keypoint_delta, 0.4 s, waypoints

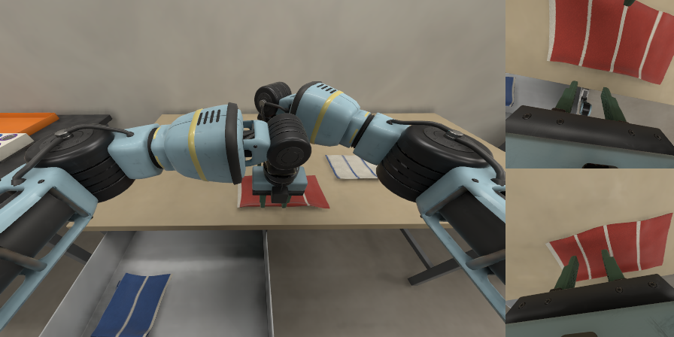R 48 365 400, -1 100 -8, 100 1 1, 44. L 54 366 261, -1 99 12, 100 1 0, 44. Base. Head 0 43. Camera 1289, 0 68 73, 100 0 0

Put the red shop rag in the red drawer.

R499500500 L500500500 B517471500 E500501
